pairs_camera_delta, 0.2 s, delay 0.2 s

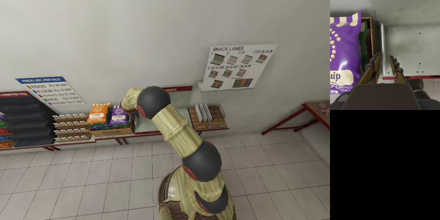R -261 68 973, -4 37 93, 100 -6 7, 29. Base. Head -6 53. Camera 1789, 1 -60 -80

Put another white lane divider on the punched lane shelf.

position x=+63 y=-13 z=-30 rotation rx=-0.2 ry=+0.1 rz=-0.1
